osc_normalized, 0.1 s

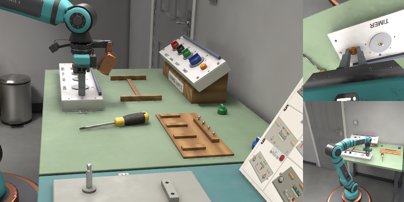R 426 11 51, 0 0 -100, -27 96 0, 21. Base. Camera 774 -1249 448, -10 95 -31, 99 11 4

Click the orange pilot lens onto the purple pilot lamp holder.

[0.004, -0.002, 0.000, 0.000, 0.000, 0.000, 0.45, 0.000, 0.000, 0.000]
